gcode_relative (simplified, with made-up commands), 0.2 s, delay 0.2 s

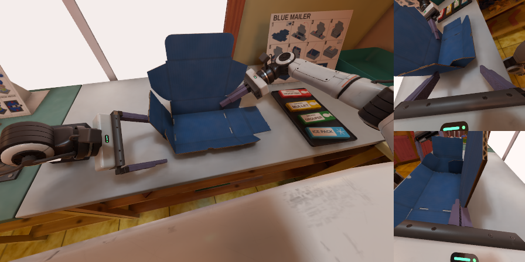R 535 -227 42, 1 83 -56, 99 -7 -8, 2. L 391 52 64, 27 -71 -65, -93 -2 -36, 128. Base. Head -14 54. Camera 141 -16 429, 57 -14 -81, -23 -97 0

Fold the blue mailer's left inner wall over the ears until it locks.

T1 G91 G1 X-0.9 Y0.0 Z-0.3 A0.1 B-0.9 C-0.1 S0.0
T2 G91 G1 X30.9 Y-13.9 Z15.0 A8.1 B5.4 C1.6 S87.7
